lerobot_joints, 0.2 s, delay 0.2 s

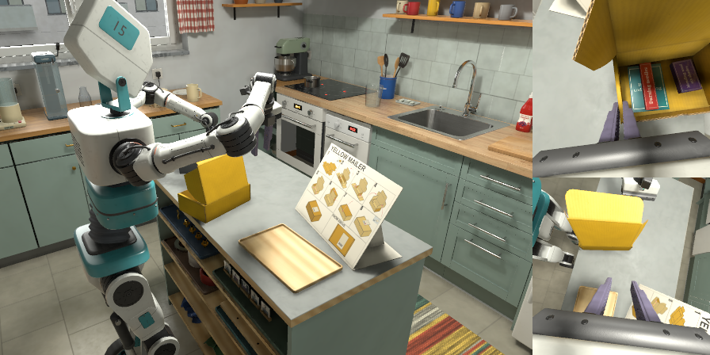R joints 118 46 -96 91 -63 88 -50, 492 -180 298, 10 27 -96, 99 11 13, 44. L joints 101 40 -116 97 -74 50 -25, 506 115 66, 10 -36 -93, -96 -28 0, 9. Torso joints 398. Base. Camera -203 -1300 808, 49 76 -43, 84 -54 0
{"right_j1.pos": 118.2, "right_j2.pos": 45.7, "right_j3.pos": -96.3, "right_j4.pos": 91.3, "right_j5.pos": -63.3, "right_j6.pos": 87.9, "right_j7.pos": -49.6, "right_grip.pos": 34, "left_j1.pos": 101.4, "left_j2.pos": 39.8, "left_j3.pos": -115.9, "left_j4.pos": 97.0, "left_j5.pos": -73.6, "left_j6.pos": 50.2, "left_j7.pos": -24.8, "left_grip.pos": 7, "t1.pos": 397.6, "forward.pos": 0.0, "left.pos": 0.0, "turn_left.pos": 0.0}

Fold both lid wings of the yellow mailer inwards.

{"right_j1.pos": 118.2, "right_j2.pos": 45.7, "right_j3.pos": -96.4, "right_j4.pos": 91.3, "right_j5.pos": -63.4, "right_j6.pos": 87.9, "right_j7.pos": -49.6, "right_grip.pos": 34, "left_j1.pos": 108.9, "left_j2.pos": 44.2, "left_j3.pos": -124.9, "left_j4.pos": 109.8, "left_j5.pos": -87.3, "left_j6.pos": 43.5, "left_j7.pos": 8.9, "left_grip.pos": 0, "t1.pos": 398.0, "forward.pos": -0.1, "left.pos": 0.0, "turn_left.pos": 0.0}
